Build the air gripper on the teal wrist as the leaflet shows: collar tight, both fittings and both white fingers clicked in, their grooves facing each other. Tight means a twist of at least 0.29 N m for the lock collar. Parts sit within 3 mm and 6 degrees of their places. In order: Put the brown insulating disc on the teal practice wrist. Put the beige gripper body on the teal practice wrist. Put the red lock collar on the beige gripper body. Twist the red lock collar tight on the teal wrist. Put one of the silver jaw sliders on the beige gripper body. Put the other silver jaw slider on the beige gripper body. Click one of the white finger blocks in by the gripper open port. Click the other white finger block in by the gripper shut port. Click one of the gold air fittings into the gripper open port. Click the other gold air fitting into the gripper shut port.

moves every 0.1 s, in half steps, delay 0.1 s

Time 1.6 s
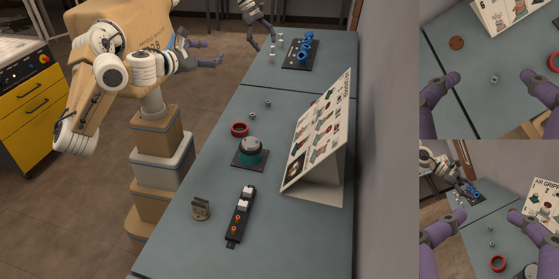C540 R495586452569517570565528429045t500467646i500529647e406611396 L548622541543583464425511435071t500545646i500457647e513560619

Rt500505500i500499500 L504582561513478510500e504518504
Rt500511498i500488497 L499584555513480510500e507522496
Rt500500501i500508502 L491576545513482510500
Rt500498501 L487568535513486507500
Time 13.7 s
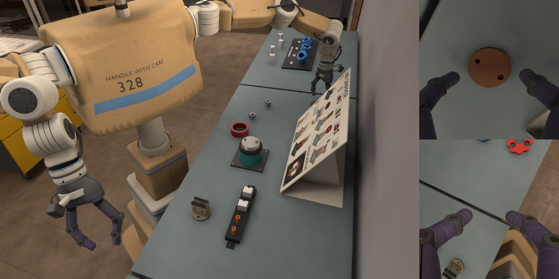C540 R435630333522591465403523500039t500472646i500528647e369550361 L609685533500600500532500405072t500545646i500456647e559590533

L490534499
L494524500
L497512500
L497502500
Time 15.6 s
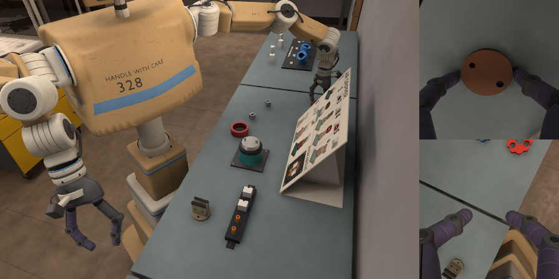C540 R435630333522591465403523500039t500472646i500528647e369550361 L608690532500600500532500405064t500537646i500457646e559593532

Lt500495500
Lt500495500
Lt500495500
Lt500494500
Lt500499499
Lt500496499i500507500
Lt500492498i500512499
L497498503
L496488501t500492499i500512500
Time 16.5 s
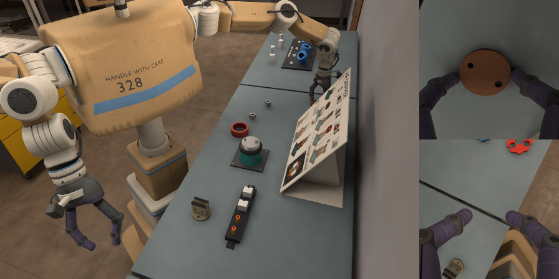C540 R435630333522591465403523500039t500472646i500528647e369550361 L608690533500600500532500405059t500533646i500458646e559593532

L489480506500496500500t500492499
L472474514500492500500
L449470514500486500500
L425462504500480500500
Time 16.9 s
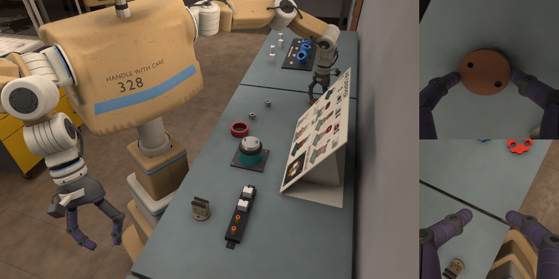C540 R436630333522591465403523500039t500472646i500528647e369550361 L606688534500600500534500406058t500532646i500458647e557590538

L411458487500472500500
L408456467499468501500
L408458450499464501500
L412462440499460501500
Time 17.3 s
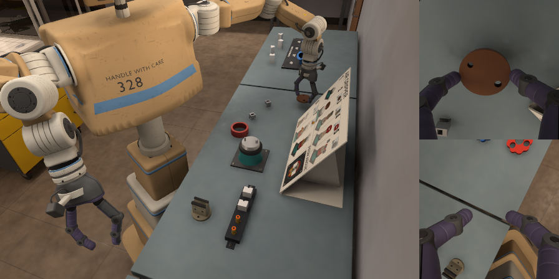C540 R435630333522591465403523500039t500472646i500528647e369550361 L589680532501600501551500414058t500532646i500458647e548584555

L417466433499458501500
L421468429500458503500
L422468425500456503500
L424470421499454504500
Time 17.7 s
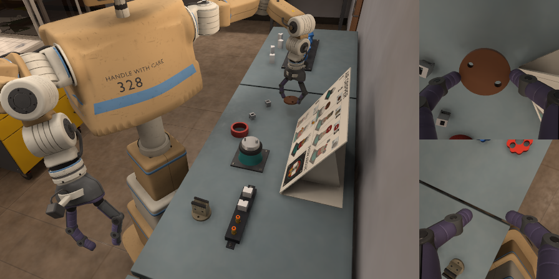C540 R435630333522591465403523500039t500472646i500528647e370550360 L571673517502600501576499435058t500532646i500458647e546583558

L427472421499454504500
L427474418500454503500
L428474416500452503500e545492427
Re501496499 L429476415500452503500e547484411
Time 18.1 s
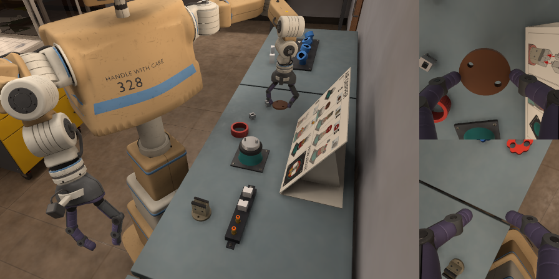C540 R435630333522591465403523500039t500472646i500528647e370550360 L558668502501600500591499459058t500532646i500458647e551583551

Re501498501 L429476412499454501500e544474397
L434478414499456501500e537462387
L434476414500458503500e526450370
L435478412500460503500e513440363
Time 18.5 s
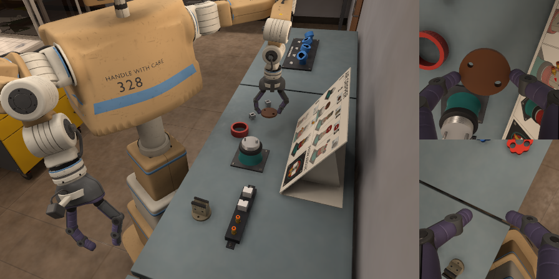C540 R435631333522591465403523500039t500472646i500528647e370549361 L544664484501600500600499491058t500532646i500458647e560578531

L436480411499462501500e499448363
L438484412499464501500e489466376
L441490415500468503500e482480385
L448496422500472503500
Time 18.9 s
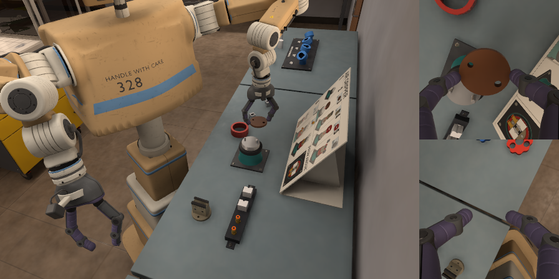C540 R435631333522591465403523500039t500472646i500528647e370549361 L532660466501600500598499518058t500532646i500458647e560568503

L462506442499480501500
L477522469
L490524490497496500500
L497512500
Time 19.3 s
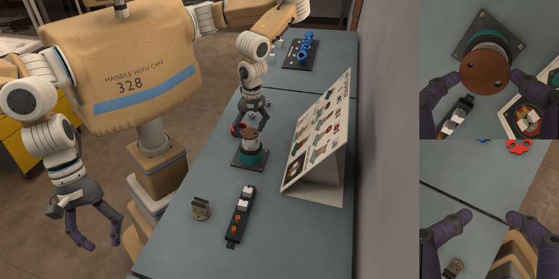C540 R435631333522591465403523500039t500472646i500528647e369549361 L523663453500600501595500532058t500532646i500458647e556569486

hold
hold
hold
hold
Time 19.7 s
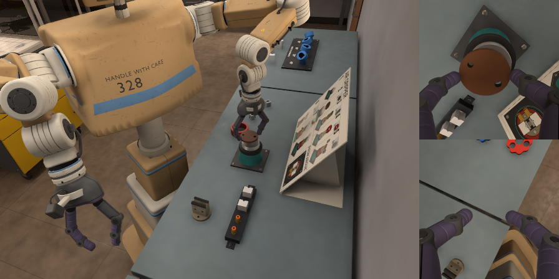C540 R435630333522591465403523500039t500472646i500528647e369549361 L523664452500600500595500533058t500532646i500458647e556569486

L500498503
L501498504
hold
L500498506
hold
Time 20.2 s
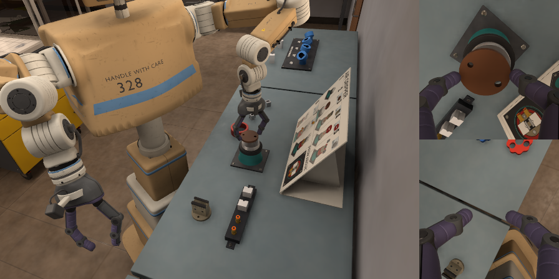C540 R435630333522591465403523500039t500472646i500528647e369549361 L524664453500600500595500533058t500532646i500458647e557569486

hold
L504502501500500503500
L508508500501500504500
L507512501
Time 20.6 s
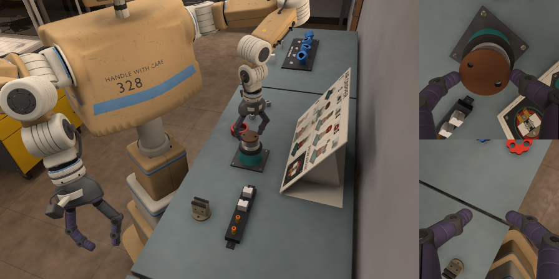C540 R435630333522591465403523500039t500472646i500528647e369549361 L525665453499600500595501532058t500532646i500458647e557570487

L503516503
L499518501
L499516501
L499508501
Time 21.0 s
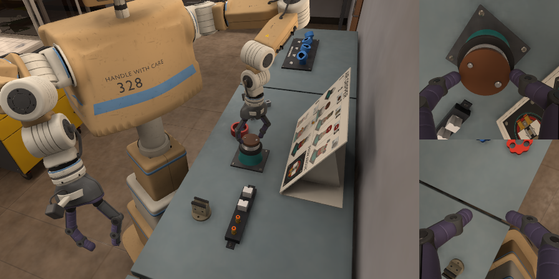C540 R435630333522591465403523500039t500472646i500528647e369549361 L525668453498600501595501533058t500532646i500458647e557573487

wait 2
Lt500495499i500509499
L500496503t500498500i500503500
Lt500501500i500499500
L499492501t500503500i500497500
L499474501t500505500i500495500
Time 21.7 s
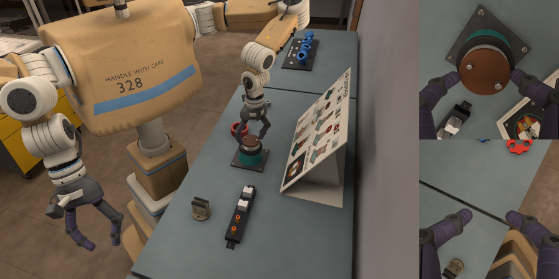C540 R435630333522591465403523500039t500472646i500528647e369549361 L525669453498600500595501533060t500533646i500457647e558574487

L497460503t500507500i500496500
L497468503t500508500i500501500
L500486503i500504500
hold
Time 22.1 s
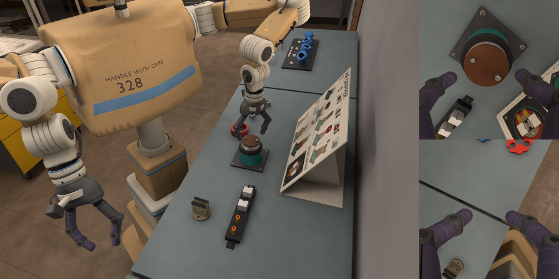C540 R435630333522591465403523500039t500472646i500528647e369549361 L525664453498600500595501533071t500541646i500453647e557570488

hold
L483482483494506500500t500495500i500505500
L466466463489512500500t500495500
L449460443483518497500t500497500i500505500
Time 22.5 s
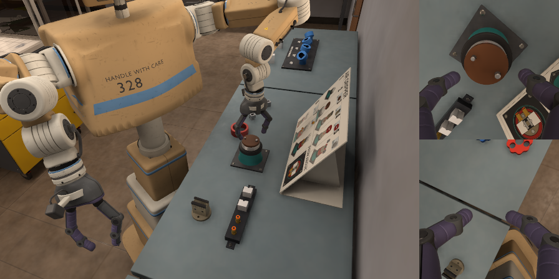C540 R435630333522591465403523500039t500472646i500528647e369549361 L524662451498600499595502531068t500542646i500458647e557569488

L438466429479524496500t500487498i500520497e468474442
L434476422477528494500t500499500i500501500
L432484421477530494500t500503500
L431494419477532494500
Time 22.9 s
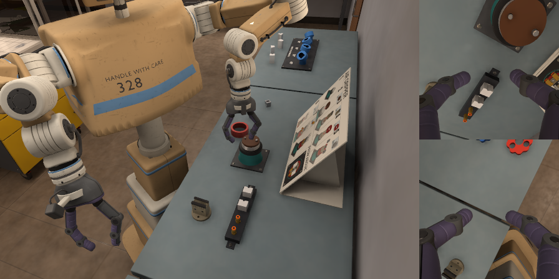C540 R435630333522591465403523500039t500472646i500528647e369549361 L510655434500599484599502512050t500535646i500468646e548564472

L434502419482532496500
L434508419484534499500
L432512418484534501500e459522450
L436520422486534503500e463530458
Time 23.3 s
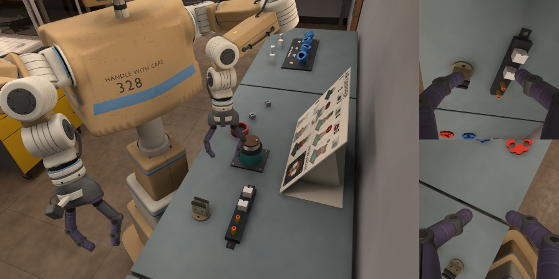C540 R435631333522591465403523500039t500472646i500528647e369549361 L496656417497596472599500488060t500539646i500462647e539567460

L438528421487534504500e463536460
L442536425487532507500
L446546432487528507500
L463554455490520504500
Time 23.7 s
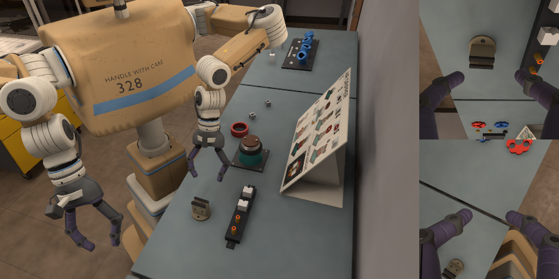C540 R435631333522591465403523500039t500472646i500528647e369549361 L484662401488594467595501467060t500539646i500462647e532573453

L479556476493512501500
L494538492494506500500
hold
hold
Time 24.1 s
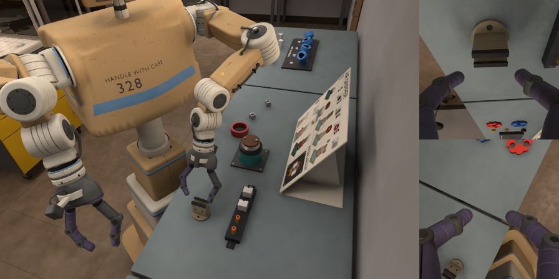C540 R435631333522591465403523500039t500472646i500528647e369549361 L478672394483592464591500458060t500539646i500462647e528583450

hold
hold
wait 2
L501498504
hold
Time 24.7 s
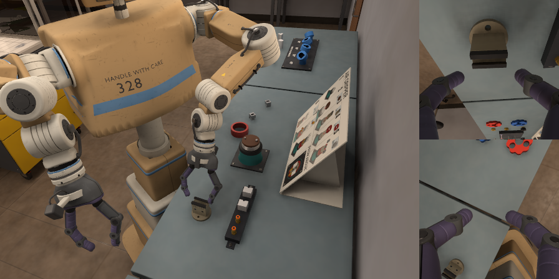C540 R435631333522591465403523500039t500472646i500528647e369549361 L479672394483592464591500458060t500539646i500462647e529583450

hold
hold
L500518503
L500538506
L501546504499498501500
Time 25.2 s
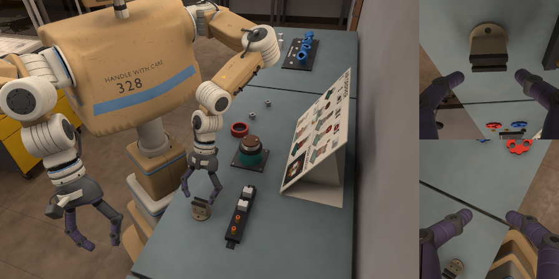C540 R435631333522591465403523500039t500472646i500528647e369549361 L479677394483592464591500458060t500539646i500462647e528586450

L500538503
L500524503
L500506503499500499500
hold
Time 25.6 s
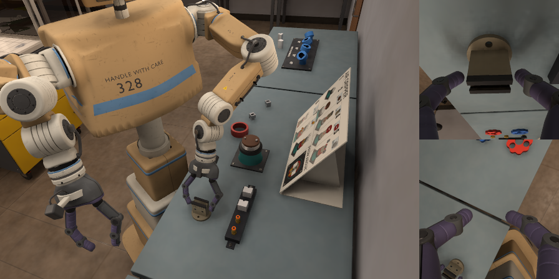C540 R435631333522591465403523500039t500472646i500528647e369549361 L479682394483592464591501458060t500539646i500462647e528590450

hold
Lt500494500i500506500
Lt500488500i500512500
Lt500496500i500506499
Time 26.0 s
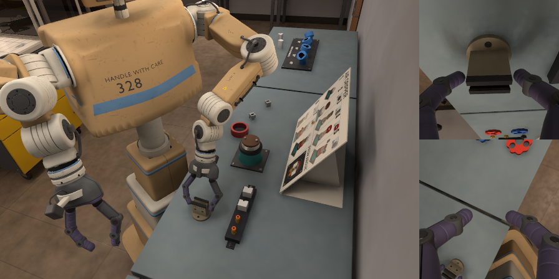C540 R435631333522591465403523500039t500472646i500528647e369549361 L479682394483592463591500458054t500536646i500465647e528590450

Lt500484496i500524493
Lt500473490i500539483
Lt500464484i500549473
L500492503500502500500i500547475
L500472506500506500500t500466485
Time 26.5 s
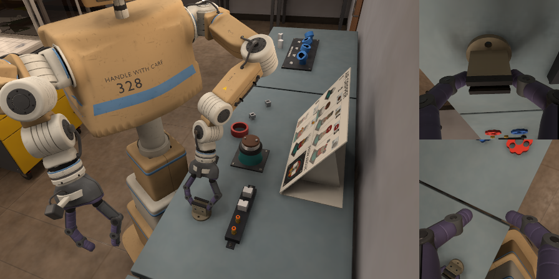C540 R435631333522591465403523500039t500472646i500528647e369549361 L479682394483592463591500458041t500529645i500472646e528590450

L506446511501510499500t500467487i500546477e511452503
L521428527504524496500t500468487i500545477
L537420545506538494500t500469488i500545478
L548426562507548493500i500544479
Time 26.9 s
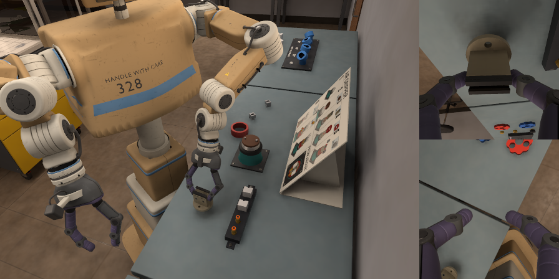C540 R435631333522591465403523500039t500472646i500528647e369550361 L482672398481593467585499447041t500529645i500471646e531582452

L556436574507556493500t500470488
L562446579508564494500
L566452584507568496500
L566460584506570500500t500470489i500543480e540456562
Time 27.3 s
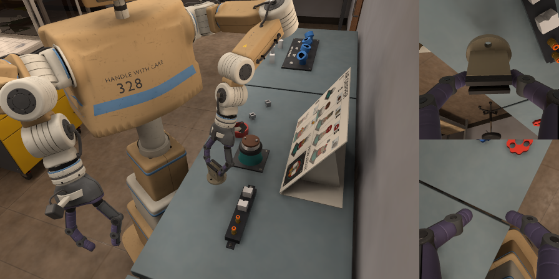C540 R435630333522591465403523500039t500472646i500528647e369550361 L493659413474595481556499417041t500529645i500471646e542569463

L568464585506570503500e532458561
L568468588504570504500
L568472588504566507500
L569476589503564508500
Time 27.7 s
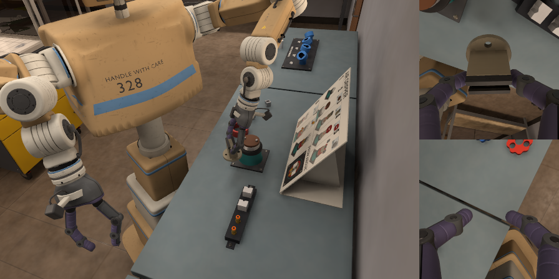C540 R435631333522591465403523500039t500472646i500528647e369549361 L507653430468595498511501401041t500529645i500471646e549560476

L569482589501560510500t500471489i500542481e523490554
L565492585500550511500e523506548
L556502574501540510500e521518538
L537518548500524506500e511524514
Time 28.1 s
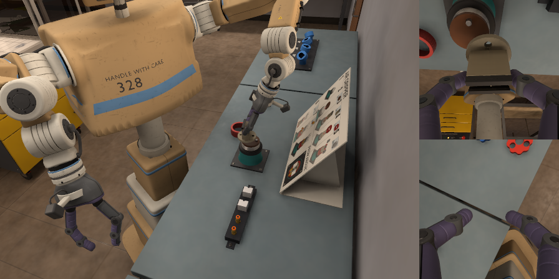C540 R435630333522591465403523500039t500472646i500528647e369549361 L521650448463592511472500404041t500529645i500471646e554558489

L517530525501514501500e508530497
L503520508
L499506504
L497498503500500500500
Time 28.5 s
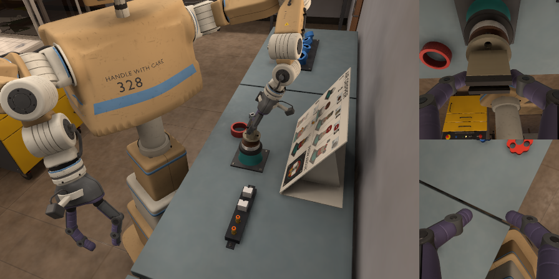C540 R435630333522591465403523500039t500472646i500528647e369549361 L525655452462591515464500407041t500529645i500471646e557563491

hold
hold
L497500503
L496506501500498497500
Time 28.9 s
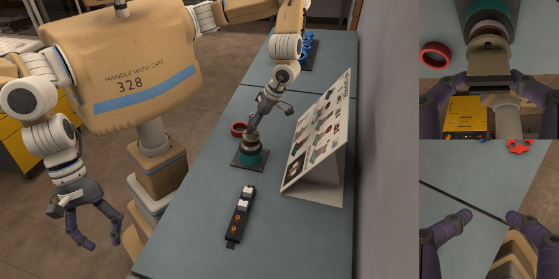C540 R435630333522591465403523500039t500472646i500528647e369549361 L524656453462591515464500407041t500529645i500471646e557563491

L494510503
L497512503
L497512503
L499512501
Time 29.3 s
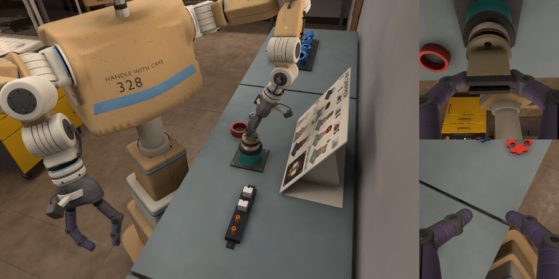C540 R435630333522591465403523500039t500472646i500528647e369549361 L524658453463592515464501407041t500529645i500471646e557565490

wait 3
Lt500478493i500533488
Lt500492498i500512497
Lt500501500i500499500
L497492503t500503500i500497500
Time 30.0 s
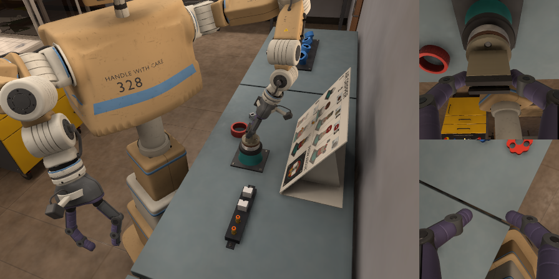C540 R435630333522591465403523500039t500472646i500528647e369549361 L524659453463592515465501407044t500530645i500470646e557566490

L497466503500498500500t500505500i500496500
L500436500499492496500t500517500i500483500
L509412489497468480500t500520500i500481500
L520404475494442466500t500514500i500486500
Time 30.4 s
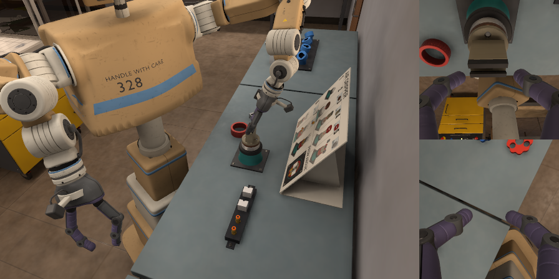C540 R435630333522591465403523500039t500472646i500528647e369549361 L524651452465593512469501405066t500542646i500459647e557562492

L530414459490424462500
L538430448484416465500e483454514
L544444439479412470500
L547454434475410475500
